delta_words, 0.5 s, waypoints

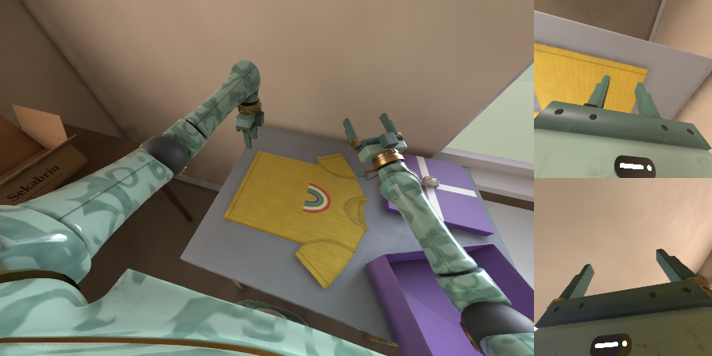R 291 310 456, -20 -25 95, -98 1 -21, 110. L -56 421 500, 0 100 0, 32 0 95, 45. Base. Head 15 52. Camera 541, 0 79 62, 100 0 0

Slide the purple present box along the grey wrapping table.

R left 71 down 89 away 8 tipnear 28 ccw 20 tipright 22 L right 0 B500500500
